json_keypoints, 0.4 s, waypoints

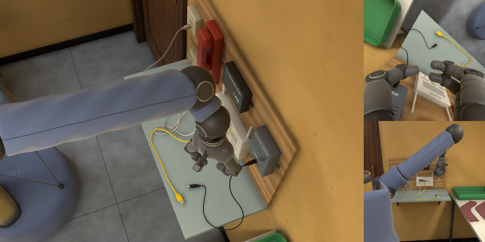R 338 -926 224, 12 0 -99, -7 100 -1, 22, tips 0 -23 158, 15 22 160, -15 21 160. Base. Camera -102 -1177 1238, 41 34 -85, 64 -77 0
{"arm": {"points": [323.1, -926.0, 342.9, 339.3, -946.4, 223.9, 336.5, -904.9, 223.7], "thumb": [0.0, -22.5, 158.3], "index": [15.2, 22.0, 160.4], "middle": [-15.2, 21.1, 159.9]}, "base": [0.0, 0.0, 0.000]}

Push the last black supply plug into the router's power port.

{"arm": {"points": [311.9, -901.5, 330.2, 334.5, -912.8, 211.1, 314.2, -877.2, 210.9], "thumb": [0.0, -22.7, 158.7], "index": [15.2, 22.2, 160.3], "middle": [-15.2, 21.4, 159.9]}}
